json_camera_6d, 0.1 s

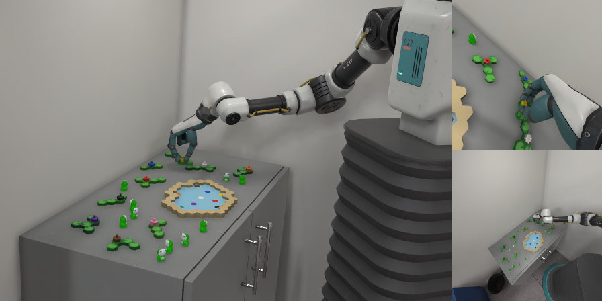R -131 20 1739, -7 95 31, -97 -15 22, 9, tips 16 34 124, 24 57 125, 6 59 125, -10 42 56, -22 41 51. Base. Camera 607, 7 -95 -31
{"arm": {"position": [-0.131, 0.020, 1.739], "rotation": [-0.252, 0.285, -0.925, -0.965, -0.145, 0.218], "gripper": 0.009, "thumb": [0.016, 0.034, 0.124], "index": [0.024, 0.057, 0.125], "middle": [0.006, 0.059, 0.125], "ring": [-0.010, 0.042, 0.056], "little": [-0.022, 0.041, 0.051]}, "base": [0.000, 0.000, 0.000]}

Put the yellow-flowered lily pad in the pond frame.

{"arm": {"position": [-0.130, 0.027, 1.715], "rotation": [0.053, 0.313, -0.948, -0.996, -0.050, -0.073], "gripper": 0.000, "thumb": [0.016, 0.043, 0.121], "index": [0.023, 0.052, 0.124], "middle": [0.006, 0.054, 0.123], "ring": [-0.011, 0.042, 0.056], "little": [-0.021, 0.040, 0.051]}, "base": [0.000, 0.000, 0.000]}
